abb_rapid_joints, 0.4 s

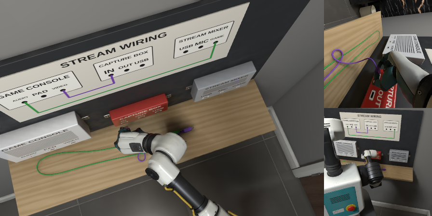R joints 30 11 81 30 -60 -82, 658 -290 969, 61 -34 -71, 46 89 -3, 8, tips 18 30 107, 19 61 109, 6 46 63, -11 43 55, -22 42 50. Torso joints 434. Base. Camera 419 -185 2037, 19 -22 -96, -76 -65 0
MoveAbsJ [30.5,11.1,80.7,29.6,-60.4,-82.5], vmax, fine, tool0;
g_MoveTo 8.4;
Set_thumb [17.8,29.9,107.4];
Set_index [19.0,60.9,109.2];
Set_middle [6.2,45.7,62.7];
Set_ring [-10.6,43.3,55.5];
Set_little [-22.0,41.7,50.3];
Set_torso [433.8];
Set_base [0.0,0.0,0.0];

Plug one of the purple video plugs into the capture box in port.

MoveAbsJ [31.6,11.2,78.6,29.8,-59.9,-83.9], vmax, fine, tool0;
g_MoveTo 0.0;
Set_thumb [16.8,37.8,101.4];
Set_index [20.2,47.5,102.3];
Set_middle [6.3,45.6,62.8];
Set_ring [-10.1,43.4,55.5];
Set_little [-21.5,41.7,50.4];
